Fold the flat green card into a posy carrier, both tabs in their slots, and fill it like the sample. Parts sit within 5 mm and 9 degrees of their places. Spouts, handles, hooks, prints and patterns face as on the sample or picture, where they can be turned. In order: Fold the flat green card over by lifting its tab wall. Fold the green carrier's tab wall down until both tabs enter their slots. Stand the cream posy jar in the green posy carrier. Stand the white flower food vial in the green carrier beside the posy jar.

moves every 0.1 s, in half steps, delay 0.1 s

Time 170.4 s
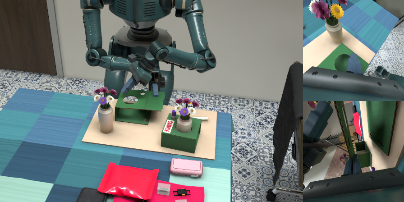C536 R512724558505501400500600501003e442729647 L479718558440577479468501595000e565711610

hold
hold
hold
L498504500
L494508498500502500500
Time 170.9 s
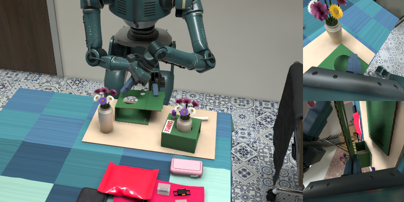C536 R512724558505501400500600501003e442729647 L479718558440577479468501595000e565711610

L490516498
L488518498
R500502500 L490520498
L492516498
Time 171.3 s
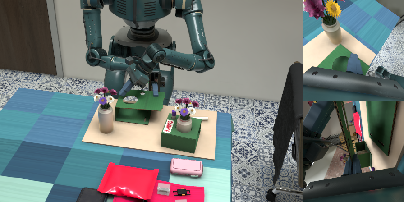C536 R512724558505501400500600501003e442729647 L477722557439577479469501595000e563712611

R500502500500500502500 L494514498
R500504500500500506500 L496510498
R500506500504500516500
R500508500505500528500 L500508500
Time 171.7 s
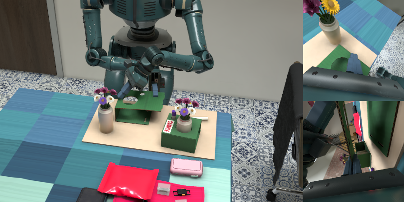C536 R511724558505501400497600501003e442729647 L476724557439577479469501595000e563712611

R500510502507500540500
R498512502507500546500e494490484 L498508500
R496512502507500550500
R496512502509500550500
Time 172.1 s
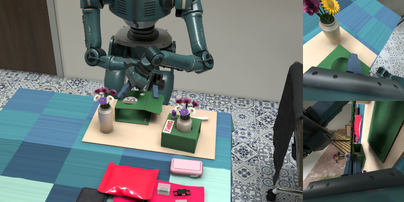C536 R511727558504507400467594505003e440727644 L476724557439577479469501595000e563712611

R494512502509500550500
R494510502507500550500
R492510502507500550500
R490508502509500550500
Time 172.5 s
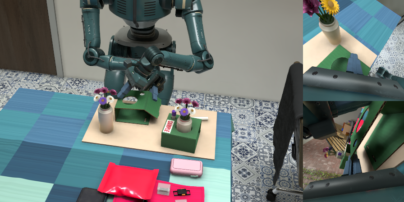C536 R509729559501513401438578510003e440726642 L476724557439577479469501595000e563712611

R490508502509500552500
R490508502509500552500
R490506502507500550500
R488506502507500550500
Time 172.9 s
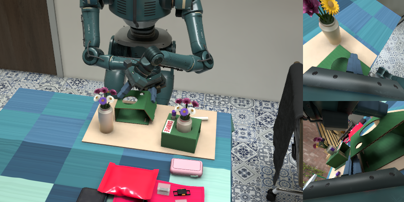C536 R507731559494518402411544514003e440724639 L476724557439577479469501595000e563712611

R488504502509502550500
R488502502507502546500
R492500502507500538500
R494500502505500526500
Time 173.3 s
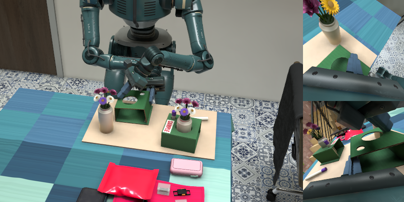C536 R504732559487520403402510515003e440721636 L476724557439576479469501595000e563712611

R498502502504500514500
hold
hold
hold
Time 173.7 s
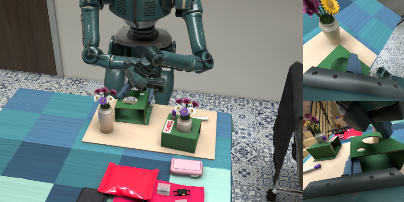C536 R503732560485520403401500515003e440721635 L476724557439577479469501595000e563712611

R502502500500500500500
hold
R502504500
R502504500
R502506500
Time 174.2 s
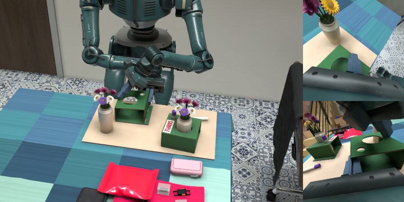C536 R503732560485520403401500515003e440721636 L476724557439577479469501595000e563712611

R500508500
R500508500
R500508500
R500508500
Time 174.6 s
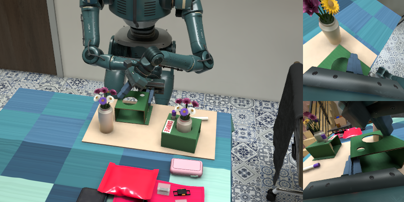C536 R503733560485520403401500515003e440721636 L476724557439577479469501595000e563712611

R500508500
R500508500
R500504500
R500502500
R498496500500500496500 L496506500
R498492500500500492500 L494506500
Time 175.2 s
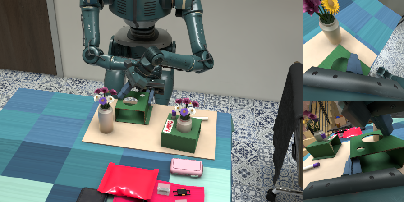C536 R504734560485520403401500515003e440721636 L476724557439577479469501595000e563712611

R498492500498500492500 L494506500
R498496500500500494500 L496508500
R500498500
hold
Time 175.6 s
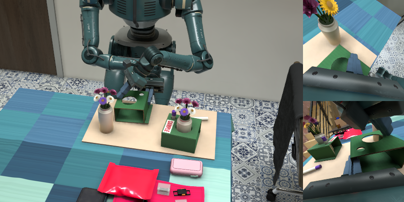C536 R503732560486520403401506515003e439722636 L475724557439577479469501595000e562712611

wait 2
R502504500500500502500 L502506500
R502506500502500504500 L504504500
R502506500502500506516 L506498500
R502506500 L508486500
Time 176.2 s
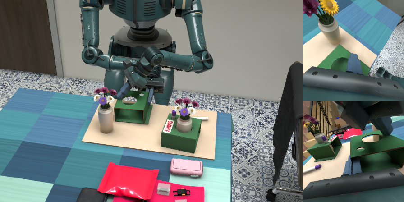C536 R503733560486520403401503515003e440722636 L475724557439577479469501595000e563712611

R502504500500500504500 L510476500
R502502504 L508474502
R502500510 L506478502
R502498522e498500500 L504486502
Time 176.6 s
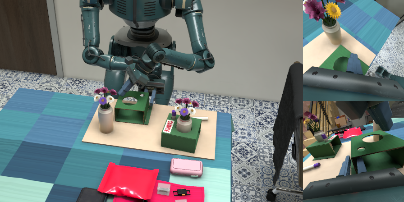C536 R504734560485520403401501515019e440722636 L477719557439577479469501595000e564710610

R503494532502500500500
R501490544 L500498498500498500500
R493488554506498500511 L500498496498496500500
R473488551514492500500 L498498494492486502500e498512510
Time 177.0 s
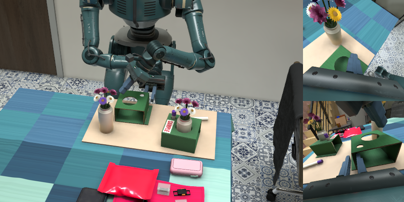C536 R504732568486521403401500515020e438723638 L478718557440577479468501595000e564710610

R451488543522486500520 L498496490486476504523
R425488536530482503500 L494494482480464508500
R407488532536480503522 L494492478474454509540
R403488528540478501500 L490492478474450511532
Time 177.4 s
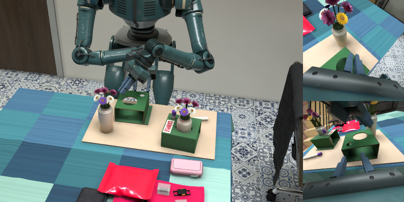C536 R491729578496539408400498503049e418723641 L477717554444571456447510584016e563715614

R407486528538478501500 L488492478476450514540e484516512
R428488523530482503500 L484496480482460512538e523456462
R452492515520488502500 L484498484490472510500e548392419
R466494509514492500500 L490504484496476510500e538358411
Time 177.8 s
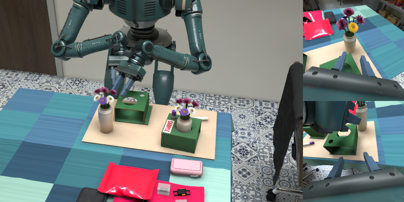C536 R474726583509561421401498488060e399717644 L474715550458557429422517560052e566706607

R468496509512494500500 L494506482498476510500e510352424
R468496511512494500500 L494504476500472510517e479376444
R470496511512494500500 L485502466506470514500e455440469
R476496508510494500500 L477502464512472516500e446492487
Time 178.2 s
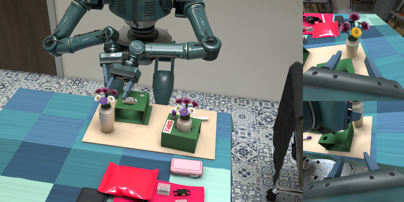C536 R467726586513568428402499482060e391713647 L471715545468551420411512544080e563683595

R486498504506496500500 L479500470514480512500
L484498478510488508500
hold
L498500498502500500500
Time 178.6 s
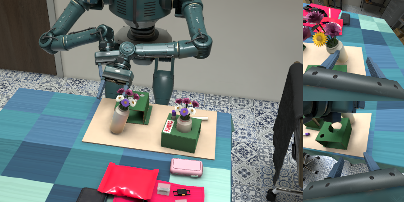C536 R464725587514571431402500480060e389712647 L467715539474555421405501532082e556683594

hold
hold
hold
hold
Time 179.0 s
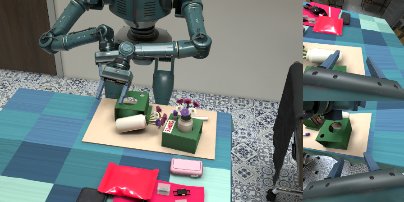C536 R464725587514571431402500480060e389712647 L467715539474555421405501532082e556683594

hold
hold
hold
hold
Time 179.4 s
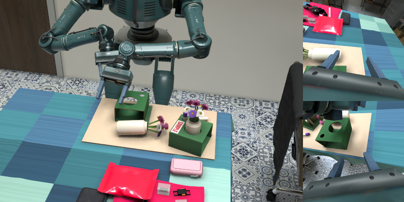C536 R464725587514571431402500480060e389712647 L467715539474555421405501532082e556683594

L504500498504496502500
L508500494508490506500
L514500490516482510500
L520502486522474514500
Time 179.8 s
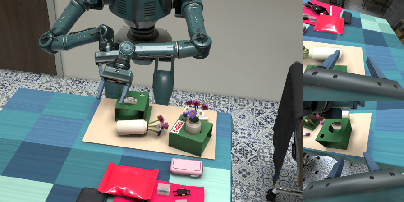C536 R464725587514571431402500480060e389712647 L468714538475557422404498529082e556683594

L524502482528466519500
L526502483532462523496
L526502483532462523500
L526502483532462523500
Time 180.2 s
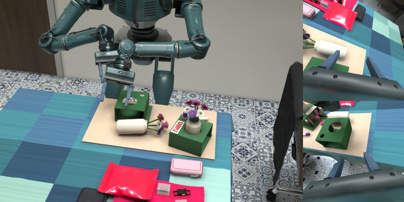C536 R464725587514571431402500480060e389712647 L473715535484569430402481503078e554684594

L524504484532462523500
L522504486532462523500
L522504486532460523500
L522504486532460523491
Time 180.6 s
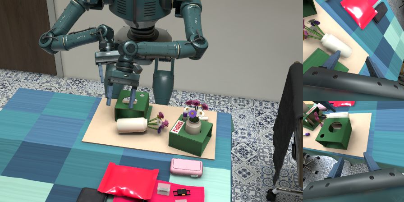C536 R464725587514571431402500480060e389712647 L479716531489584447413467464078e550684594

L520506486532462523500
L518508486532462523500
L520508486530462523500
L520508488530460523500
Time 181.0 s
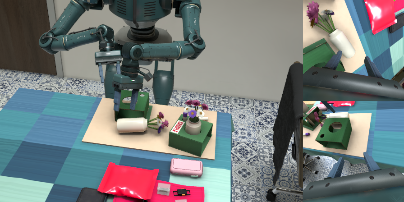C536 R464725587514571431402500480060e389712647 L484718528487593466434466433069e547684594

L520512488532460523500
L520512488532462523500
L522514488530462523500
L522514488528462523500
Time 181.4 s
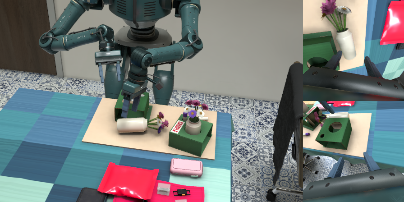C536 R464725587514571431402500480060e389712647 L488720526478596483464476410069e545683594

L520516488526466521500
L518514490524470518500
L514510492516478512500
L510506494510486508500
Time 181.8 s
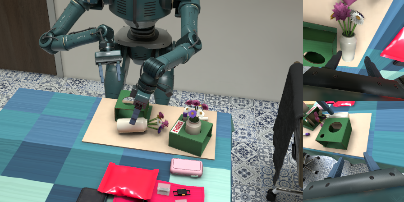C536 R464725587514571431402500480060e389712647 L492724524467594495490491401069e545682593

hold
hold
hold
L504504504502500500492
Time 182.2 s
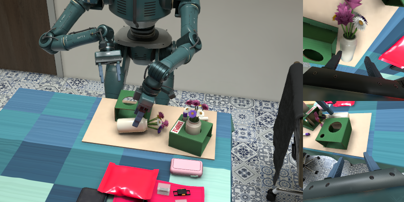C536 R464725587514571431402500480060e389712647 L493724524464593496494493400069e545682593

L506506506508498500500
L508508510512496498500
L510508516514494498500
L512510516514494500500
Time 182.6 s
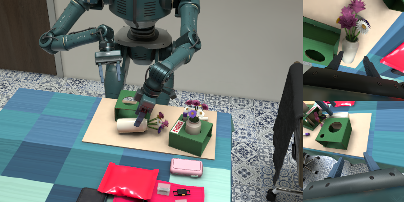C536 R464725587514571431402500480060e389712647 L494726526465594501496500400061e544681593

L512514510512496500500
L508516506508498500500
L504518502
L504520500
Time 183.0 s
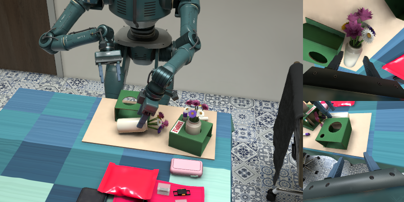C536 R464725587514571431402500480060e389712647 L497729528465593507499508400061e544682593

L504520500
L502520500
L500520500
L496520502
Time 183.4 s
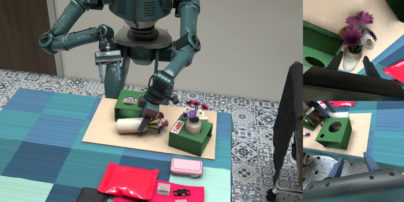C536 R464725587514571431402500480060e389712647 L497734528465593508499508400061e543683594

L496520502
L496520502
L496518500
L498514500
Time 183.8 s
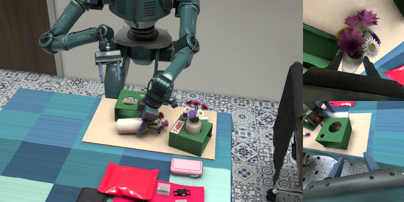C536 R464725587514571431402500480060e389712647 L496738528465593508499508400061e542684594

L498508500
hold
L500502500
L500500500500500500460
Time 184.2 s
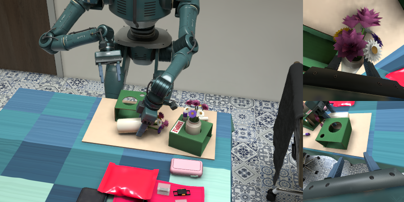C536 R464725587514571431402500480060e389712647 L496739528465593507499507400061e542685594

L500500500500500500460
L500500500500500500460
L500500500500500500490
L500500500500500500490
L500500500500500500490
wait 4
L498496498
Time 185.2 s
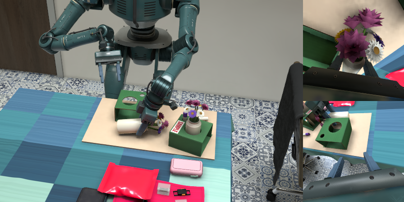C536 R464725587514571431402500480060e389712647 L496739528465593508499508400054e542685594

L496492496
L494482494
L490474494
L488464490498500498500
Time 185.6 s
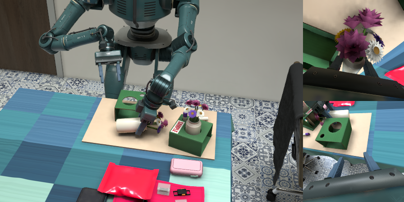C536 R464725587514571431402500480060e389712647 L494736527464593508499508400054e539681594

L484460490492502496500
L478454492484504490500
L474454495478504486500
L468450499470506481500
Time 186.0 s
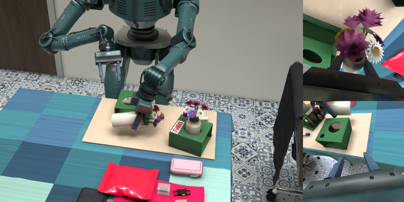C536 R464725587514571431402500480060e389712647 L491728525470595500497499400054e539679593

L470450503464508477500
L474450509465510473500
L476450514465512471500
L482454516467514469500
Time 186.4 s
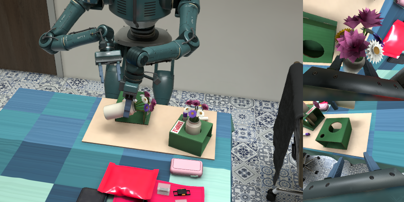C536 R464725587514571431402500480060e389712647 L485717526487596476488474404054e542680593

L488460520469516469500
L492462524471518467500
L495464528473518465500
L499470530477520466500e508478496
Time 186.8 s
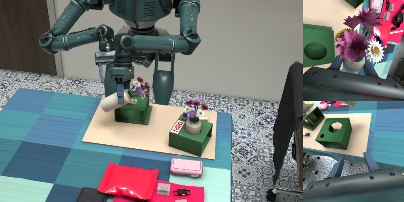C536 R464725587514571431402500480060e389712647 L482707531508587451466457417054e543677592

L501474530479522466500e510460492
L505478530479524466500e514456492
L507480530481526468500e518458494
L507484530483526468500e518458496
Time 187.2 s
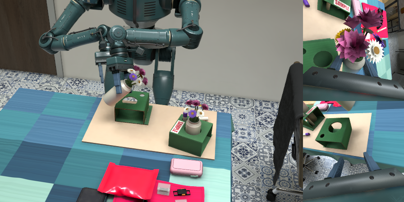C536 R464725587514571431402500480060e389712647 L483702538518574435440456433054e546669591

L509486528485528468500e512452496
L507488528487530468500e514454498
L509490526487532468500e516466500
L508492524487532470500e518478500
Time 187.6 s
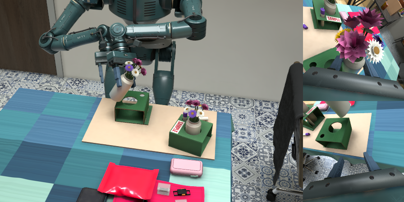C536 R464725587514571431402500480060e389711647 L485699544518561423418467454054e550659591

L508496520487534472500e522480502
Re502502496 L506496516489536474500
L504500514490538476500
L502496512488538478500
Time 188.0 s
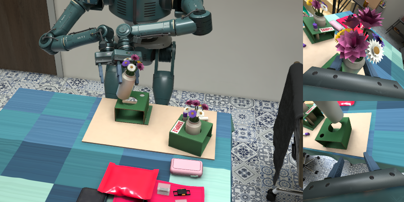C536 R464725587514571431402500480060e389712647 L486698547507550414403482482054e556655591

R500502500 L500504510488538478500
L498504506490538480500
L498508504492534484500
L500510504494526488500
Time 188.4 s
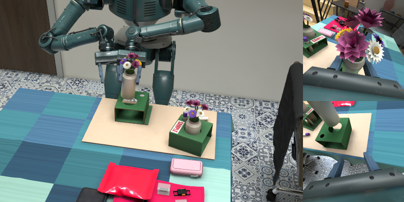C536 R464725587514571431402500480060e389712647 L486699549492544411400496508054e561653592

L498512502496518492500
L498510500498510496500
L500508500
L502504500
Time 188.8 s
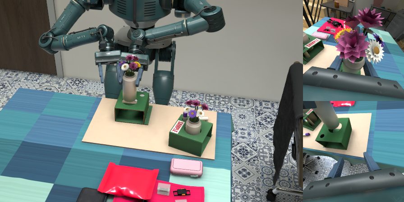C536 R464725587514571431402500480060e389712647 L485702549483543411402502519054e565653593

hold
hold
hold
L500502502
L498504502
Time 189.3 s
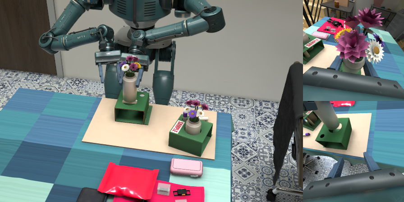C536 R464725587514571431402500480060e389712647 L485703549484543411402502519054e565654593

L498506500498500498500
L500510500
L500514500
L500518500
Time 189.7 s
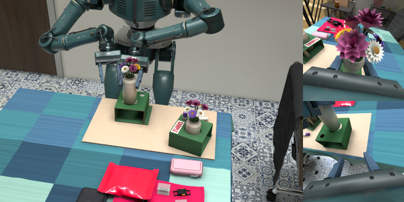C536 R464725587514571431402500480060e389712647 L485705549484542411402503519054e565655593

L500524500500502500500
L500532500e496514498
L500536500e488514498
L498538502e480496496
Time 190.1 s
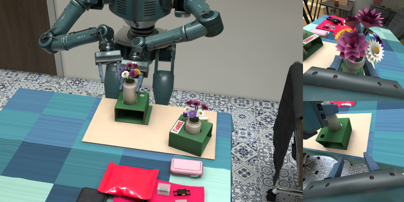C536 R464725587514571431402500480060e389712647 L485712549483542411402503520054e563658592

Re502500500 L500538502e470482495
L500532502e464476497
L502528500e470484499
Re500496500 L500516498e480486500
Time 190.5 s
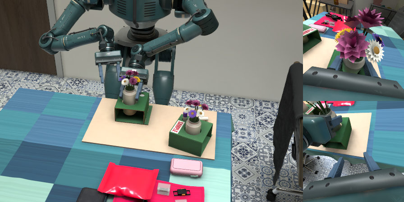C536 R464725587514571431402500480060e389712647 L485719549483542411402503520054e558656592

L500510500e490496498
Le492496500
hold
L500500502
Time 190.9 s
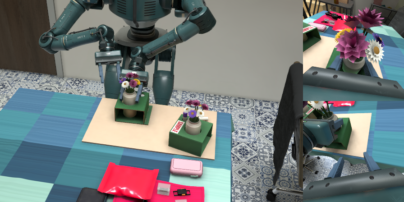C536 R464725587514571431402500480060e389712647 L485721549483542411402503520054e555654591

hold
hold
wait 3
L500500500500500500519
hold
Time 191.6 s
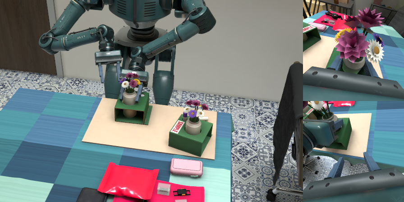C536 R464725587514571431402500480060e389712647 L485721549483542411402503520057e555654591

L500500500
hold
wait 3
L500498502
L502496508
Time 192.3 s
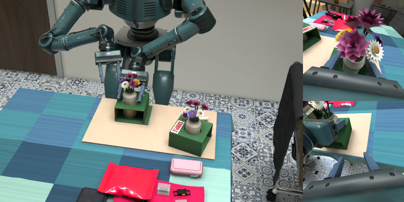C536 R464725587514571431402500480060e389712647 L485721549483542411402503520073e555654591

L504492518
L505486526
L507482536
L515478542502496502500
